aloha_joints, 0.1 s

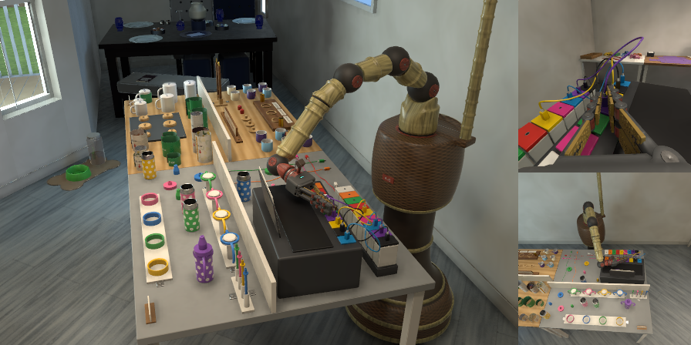R joints 9 52 34 51 77 87 42, 743 165 197, 1 98 -19, 100 -1 0, 11. Torso joints 291. Base. Camera 1839 1162 1102, -55 -69 -47, -78 63 -1
[0.151, 0.913, 0.598, 0.891, 1.341, 1.525, 0.724, 0.09, 0.291, 0.000, 0.000, 0.000]

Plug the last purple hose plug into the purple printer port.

[0.151, 0.908, 0.601, 0.895, 1.341, 1.524, 0.722, 0.19, 0.291, 0.000, 0.000, 0.000]
